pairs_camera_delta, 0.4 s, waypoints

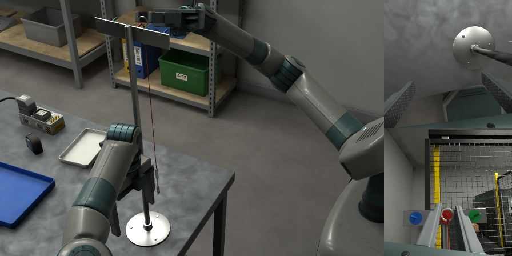R -106 -258 1018, -51 19 -84, -86 -15 49, 25. L -157 233 1178, 1 80 60, 57 -49 66, 128. Camera 1064, -1 -80 -60

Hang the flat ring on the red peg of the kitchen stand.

R: position x=-8 y=+15 z=-10 grip=-4 | L: position x=+0 y=+0 z=+0 rotation rx=+0.0 ry=+0.0 rz=+0.0
